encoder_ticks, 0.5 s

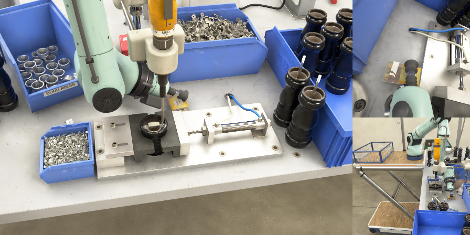R joints 53 57 -7 122 -152 53 -28, 551 -580 27, 4 -84 -53, -82 -33 47, 40. Camera -43 -435 573, 69 -15 -71, -18 -98 3
2646,2697,1964,3431,313,2655,1732,40

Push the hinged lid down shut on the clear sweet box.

2647,2721,1965,3419,309,2661,1742,40
